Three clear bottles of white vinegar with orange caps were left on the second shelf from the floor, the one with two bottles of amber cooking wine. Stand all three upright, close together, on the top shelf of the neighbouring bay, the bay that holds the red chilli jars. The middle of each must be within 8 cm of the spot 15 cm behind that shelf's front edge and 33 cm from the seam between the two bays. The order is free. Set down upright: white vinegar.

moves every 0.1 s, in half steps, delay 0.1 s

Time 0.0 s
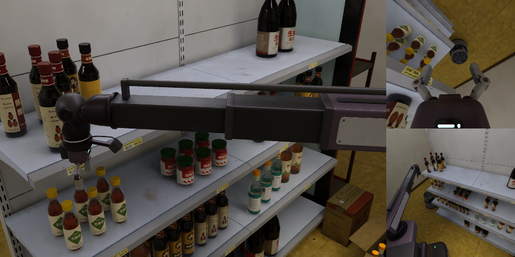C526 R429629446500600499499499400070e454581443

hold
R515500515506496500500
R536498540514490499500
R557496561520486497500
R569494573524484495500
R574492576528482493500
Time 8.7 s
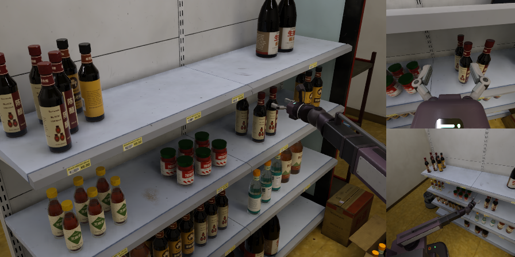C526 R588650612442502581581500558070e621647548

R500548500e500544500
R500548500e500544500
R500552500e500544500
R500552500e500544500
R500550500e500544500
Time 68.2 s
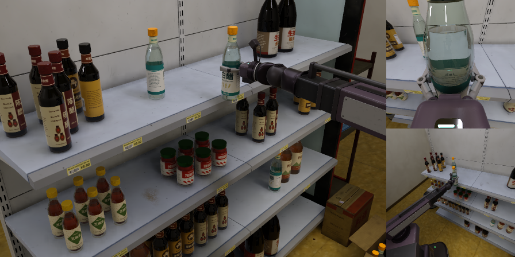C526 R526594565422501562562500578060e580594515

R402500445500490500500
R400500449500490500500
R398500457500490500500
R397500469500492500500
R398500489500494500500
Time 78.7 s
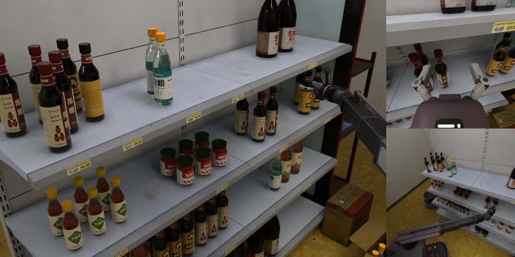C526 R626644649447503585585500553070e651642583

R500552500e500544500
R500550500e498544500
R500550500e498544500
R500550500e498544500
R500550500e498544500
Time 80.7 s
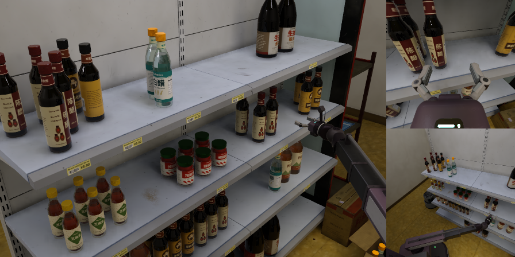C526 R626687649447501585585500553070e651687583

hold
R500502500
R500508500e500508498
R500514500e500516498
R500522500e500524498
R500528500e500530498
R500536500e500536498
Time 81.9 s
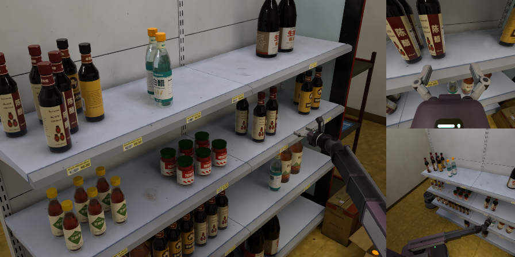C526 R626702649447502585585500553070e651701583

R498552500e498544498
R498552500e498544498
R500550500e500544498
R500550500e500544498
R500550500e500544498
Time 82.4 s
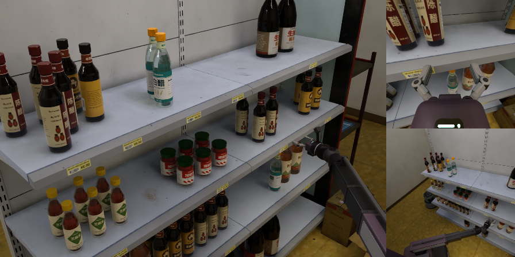C526 R626715649447503585585500553070e651714583

R500550500e498544498
R500550500e500544498
R500550500e498544498
R500552500e498544498
R500552500e498544498
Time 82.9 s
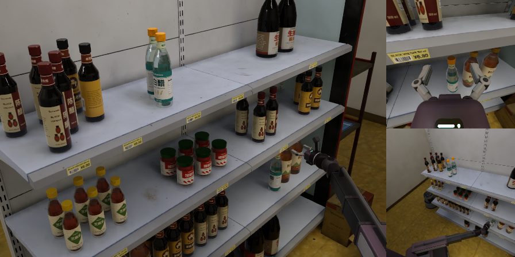C526 R626727649447503585585500553070e651726583

R500552500e498544498
R500548500e498544498
R500548500e498544498
R500550498e498544498
R500550498e498544498
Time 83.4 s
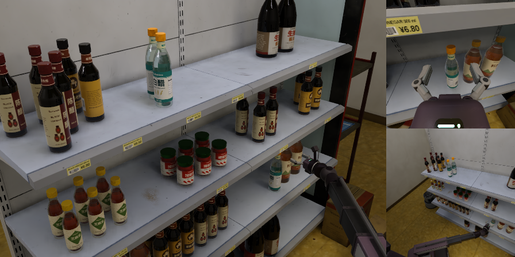C526 R626738649447502585585500553070e651739583

R500552500e498544500
R498552502e498544500
R498548500e498544500
R500550500e500544498
R500550500e500544500
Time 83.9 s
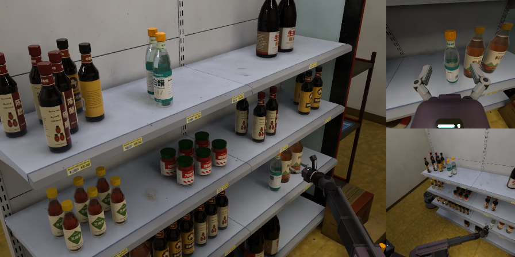C526 R625752649447503585585500553070e651751583

R500552500e500544500
R500550500e500544498
R500550500e500544500
R500550500e498544500
R500548500e498544498
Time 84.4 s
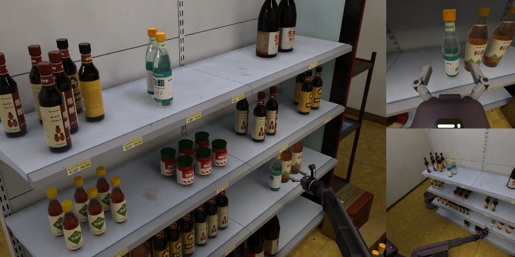C526 R626765649447503585585500553070e651764583

R500544500e498544500
R500538500e498544500
R500530500e498534500
R500522500e498522500
R500512500e498512500
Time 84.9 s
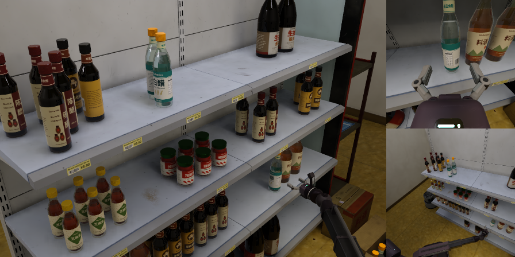C526 R626776649447501585585500553070e651775583

R500506500
hold
hold
hold
R487500519
R476500539
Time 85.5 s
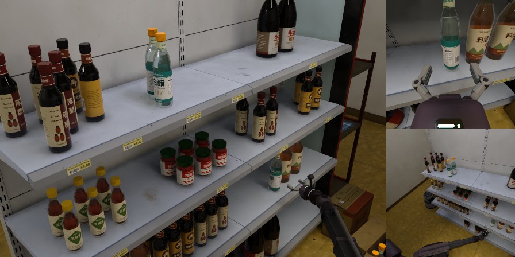C526 R626777649447501585585500553070e651777583

R470500551
R468500551
R472500545
R478500535
R485500525
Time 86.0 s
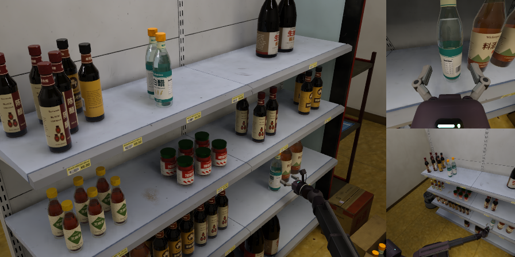C526 R618777661447501585585500553070e645777595

R489500518
R494500508
hold
hold
hold
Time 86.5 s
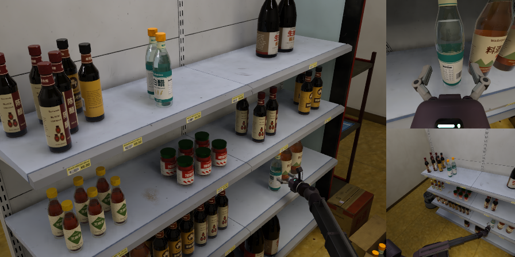C526 R616777665447501585585500553070e643777599

hold
hold
hold
R498500502
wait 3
R489500516
R480500531
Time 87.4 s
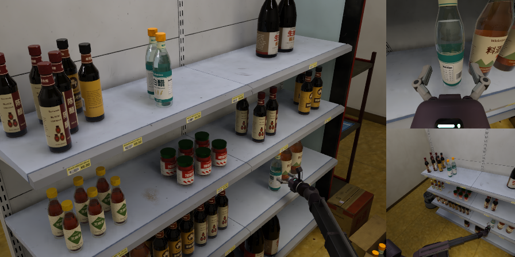C526 R615777665447501585585500553070e643777599

R474500543
R472500545
R474500541
R478500533
R483500525
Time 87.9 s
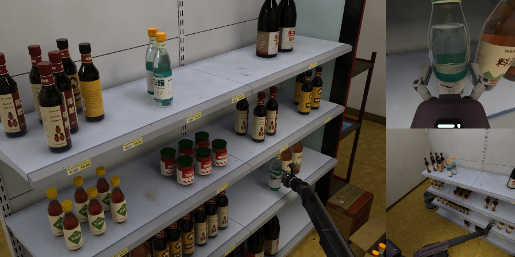C526 R609777675447501585585500553070e637777609

R487500517
R496500510
hold
R500500500500500500460
R500500498500500500460
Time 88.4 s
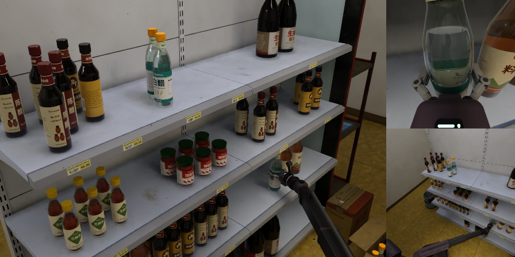C526 R607777679447501585585500553070e635777613

R500500500500500500460
R500500500500500500460
R500500500500500500490
R500500500500500500490
R500500500500500500490
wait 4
R500496500
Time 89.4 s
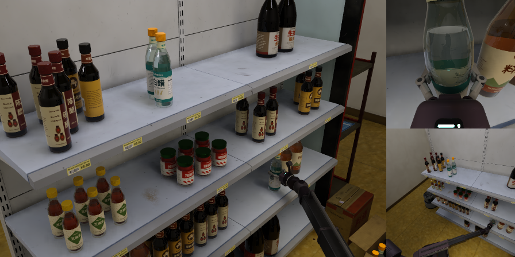C526 R607777679447501585585500553063e635777613

R500486500e498486500
R500474500e498476500
R500472500e498474500
R500482500
hold
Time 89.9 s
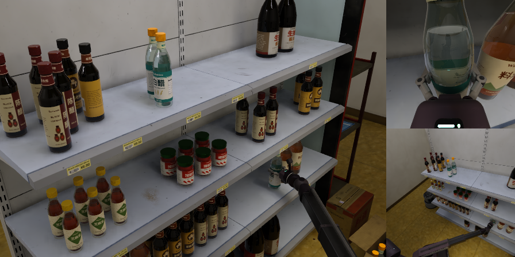C526 R607773679447501585585500553063e635773613

hold
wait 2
R511498479
R524498457
R537498438
R543498430
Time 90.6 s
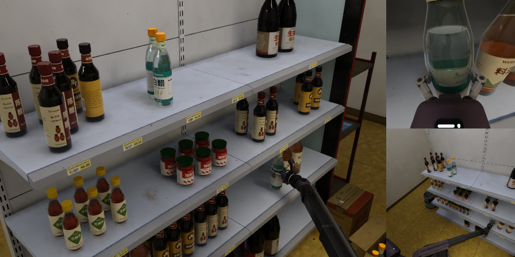C526 R608773677447501585585501553063e637772609

R548498420
R550498418
R544498426
R537498438
R530498453
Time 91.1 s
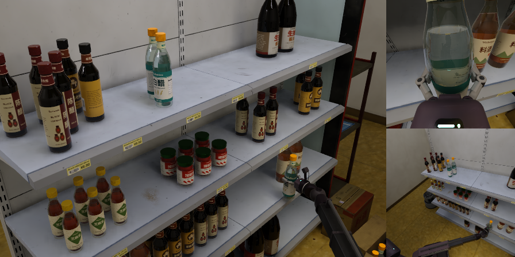C526 R622773655447501585585501553063e648772589

R522498467
R511500482
hold
hold
hold
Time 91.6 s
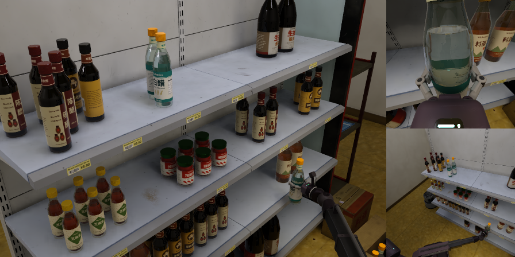C526 R627773647447501585585500553063e652772581

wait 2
R500496498
R500492498
R500484500
R500478500e498482500
R500470500e498476500
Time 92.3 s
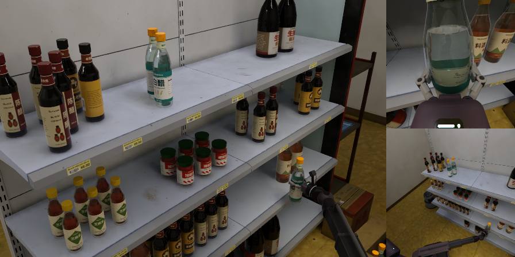C526 R627770647447501585585500553063e652770581

R500464498e498468498
R498456498e498460498
R498450498e498456500
R500444500e500456500
R500438500e500456500
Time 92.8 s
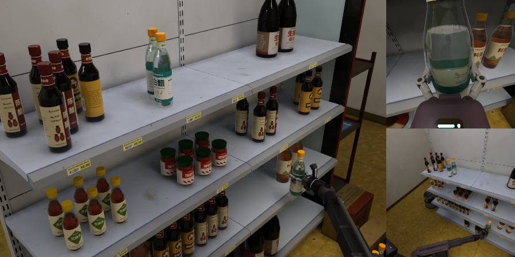C526 R626760647447500585585501553063e652761581

R500440500e500456500
R500444498e500456500
R500448498e500456498
R500448500e500456500
R500446500e500456500
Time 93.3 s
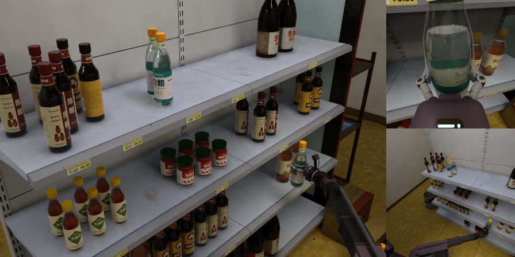C526 R626748647447499585585501553063e652748581

R500446500e500456500
R500446498e500456498
R500446498e498456498
R500446498e498456500
R500448500e498456500
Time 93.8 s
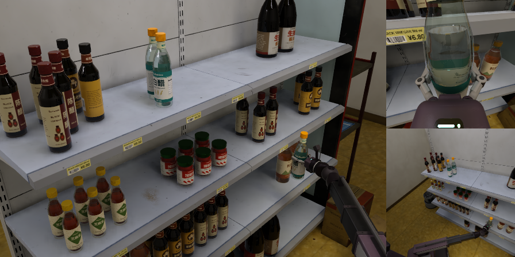C526 R626734647447499585585500553063e652736581

R500448500e498456500
R500446500e498456500
R500446498e498456498
R500446498e498456498
R500446498e498456500
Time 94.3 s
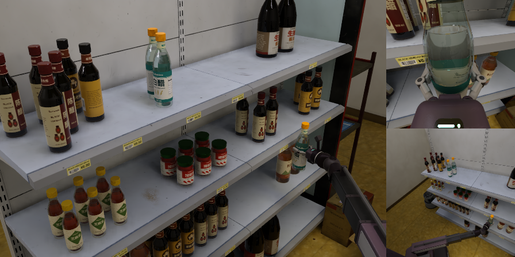C526 R626721647447499585585501553063e652723581

R500446500e498456500
R500448500496500496500e498456500
R500446498e498456500
R500448498e498456498
R500448498e498456500
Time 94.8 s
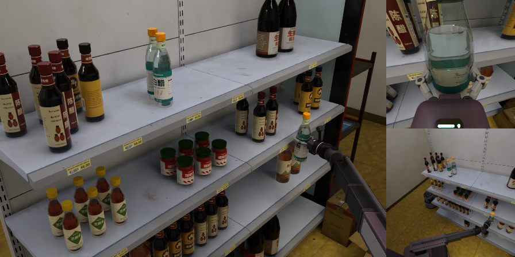C526 R627709647447498585585500553063e652711581

R500448500e498456500
R500446500e498456500
R500446500e498456500
R498448498e498456498
R498448498e498456498
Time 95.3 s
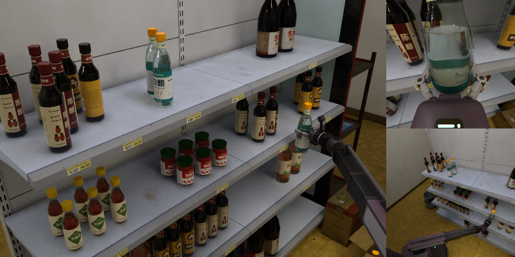C526 R627696647447499585585500553063e652698581

R500448498e500456498
R500454498e500456500
R500460498e500456500
R500470500e500468500
R500480500e500482500
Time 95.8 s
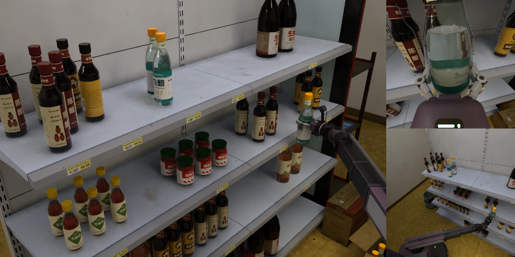C526 R626685647447501585585500553063e652686581

R500490500
R500494498
hold
hold
hold
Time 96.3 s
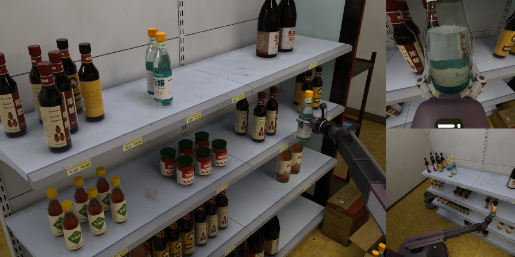C526 R627683647447501585585500553063e652683581

hold
R500494498
R500486498
R500478498e498484500
R498472500e498476500
R498466500e498470500
R500458498e500462500
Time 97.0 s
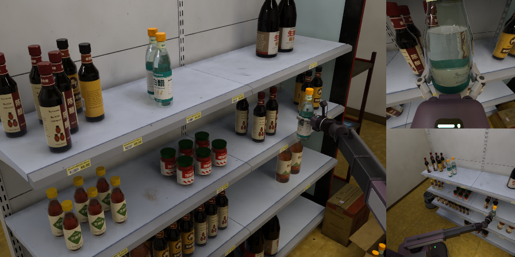C526 R626679647447501585585500553063e652679581

R500452498e500456498
R500446498e500454500
R500440500e500456500
R500440498e500456500
R500444498e500456500
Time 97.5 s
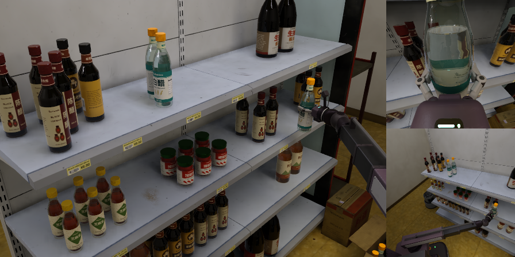C526 R626667647447499585585500553063e652667581

R500448498e500456500
R500448500e500456500
R500446498e498456500
R500446498e498456500
R500446498e498456500
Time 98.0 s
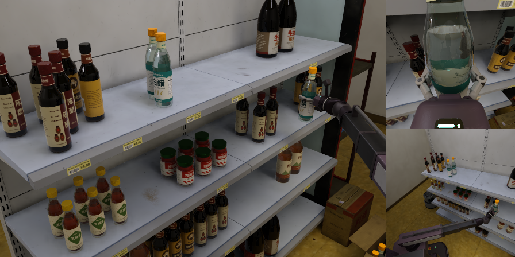C526 R627654647447499585585500553063e652654581

R500446500e498456500
R500446498e498456500
R498450498e498456500
R498448498e498456500
R500446500e500456500
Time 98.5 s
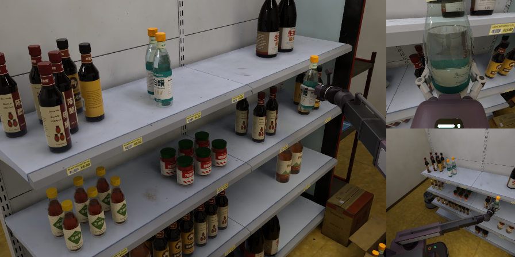C526 R627643647447498585585500553063e652642581

R500446498e500456500
R500446498e500456500
R500446498e500456500
R500448498e500456500
R500448498e500456500
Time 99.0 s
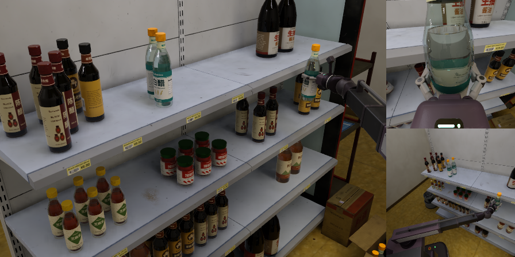C526 R626629647447498585585500553063e652629581

R500446498e498456500
R500446500e498456500
R500446500e498456500
R500448498e498456500
R498448498e498456498
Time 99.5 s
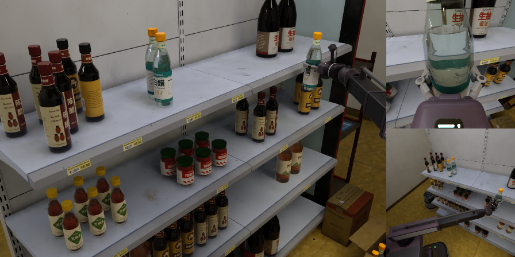C526 R627616647447498585585500553063e652617581

R498448498e498456500
R500448498e500456500
R500446498e500456498
R500448498e500456500
R500452498e500456500
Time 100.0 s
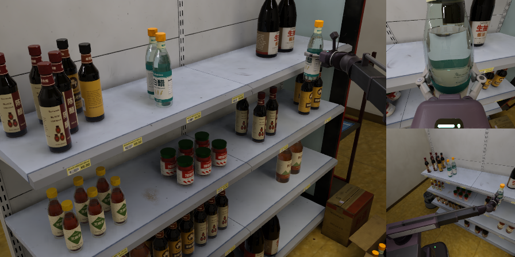C526 R626604647447499585585500553063e652604581

R500460498e500456500
R500468498e500466500
R500476498e498478500
R500486498
hold
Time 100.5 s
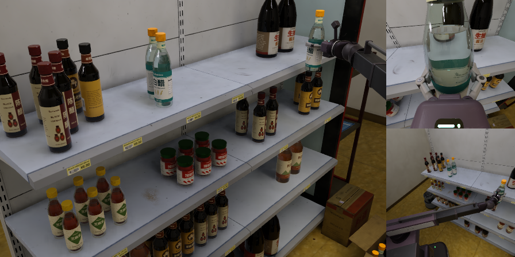C526 R627595647447501585585500553063e652594581

hold
hold
R479500483500498500500
R460498466500496500500
R442498451500494500500
R435498445500492500500
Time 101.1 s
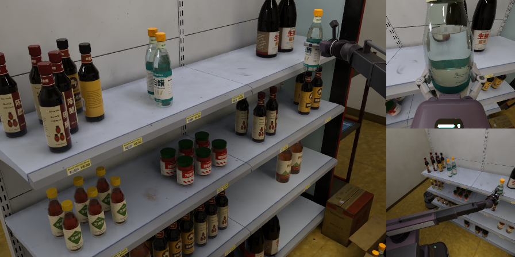C526 R623594644446501584584500554063e649593578

R427500440500492500500
R419500434500490500500
R415498430500488500500
R413498428500488500500
R413500428500490500500
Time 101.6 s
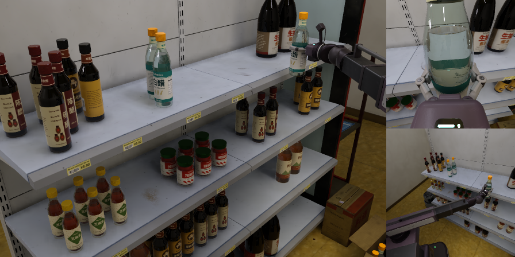C526 R602594628439501579579500561063e635593564

R415500430500490500500
R415500430500488500500
R415500430500488500500
R415500430500490500500
R413498430500490500500
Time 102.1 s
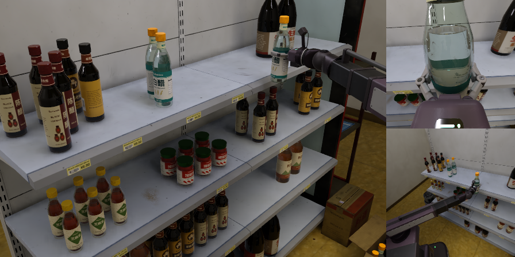C526 R581594611432501574574500568063e618593549

R413498430500488500500
R413500432500488500500
R413500434500490500500
R411500436500490500500
R409500438500490500500
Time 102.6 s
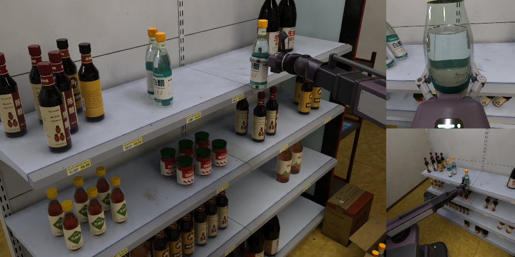C526 R556594591425501566566500575063e601593535

R407500439500490500500
R407498443500490500500
R404498447500490500500
R400500455500490500500
R398500461500490500500
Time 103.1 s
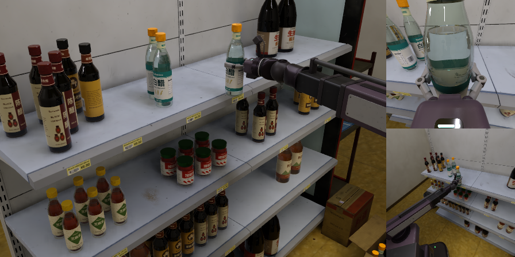C526 R530594575420501560560500580063e582593525

R395500471500490500500
R395500483500492500500
R398500505500494500500
R405500523
R418500536
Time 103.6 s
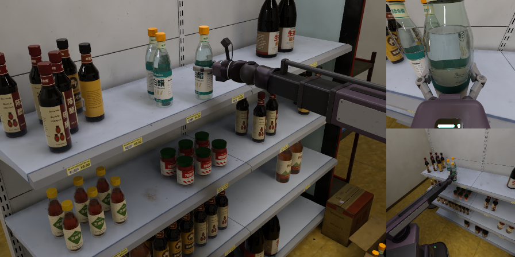C526 R502594570416501554554500584063e559593524

R432500539
R446498535
R457498530
R469500521
R479500513
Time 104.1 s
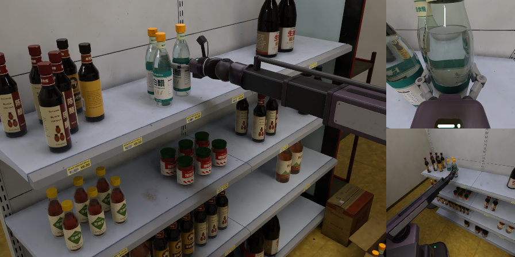C526 R484594579415501553553500585063e542593535

R492498506
R500498502
hold
hold
hold
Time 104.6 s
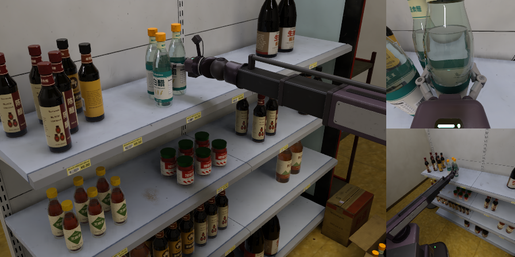C526 R481594581415501553553500585063e539593537

hold
hold
R502500498
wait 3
R502502498e500506500
R502512498e500516500
R500520500e500524500
R500518500e500520502
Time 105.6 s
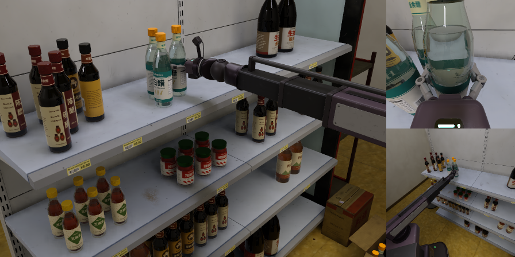C526 R481595581415501553553500585063e539595537

Re500510500
hold
hold
hold
R498498500500500500500
hold
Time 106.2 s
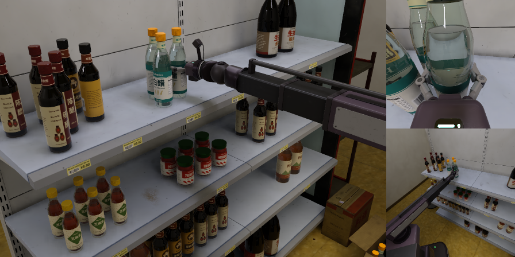C526 R481597581415501553553501585063e539597537

hold
hold
hold
R502502500500500500510
hold
hold
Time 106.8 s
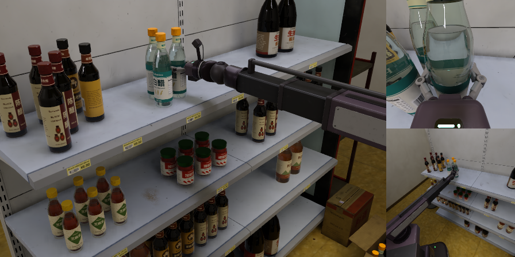C526 R481597581415501553553501585063e539597537

hold
R506500496
R521500485
R533500478
R537500476
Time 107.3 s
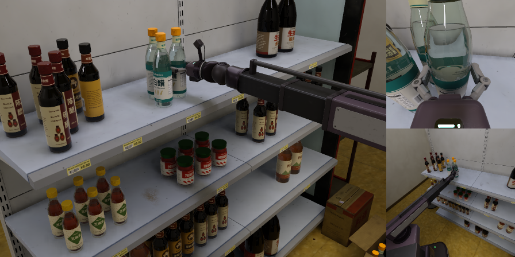C526 R482598580415501553553501585070e541597535

R541500474
R547500470
R558500463
R566498457
R568500457
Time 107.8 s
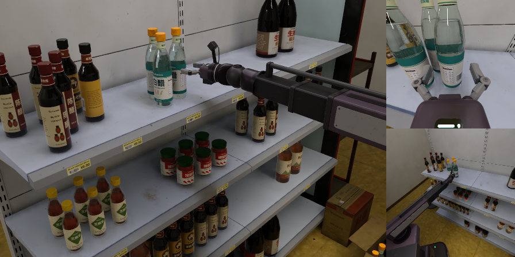C526 R495598572415501553553501585070e553597527

R562500461
R554500467
R543500474
R529500483
R512500493
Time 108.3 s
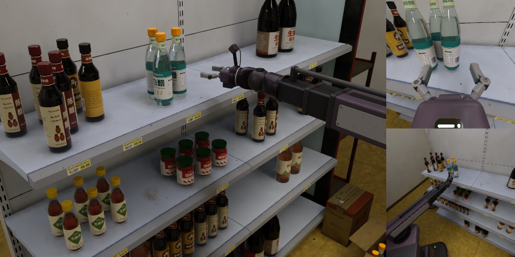C526 R510597562415501553553501585070e568597517

hold
hold
hold
hold
R498498500
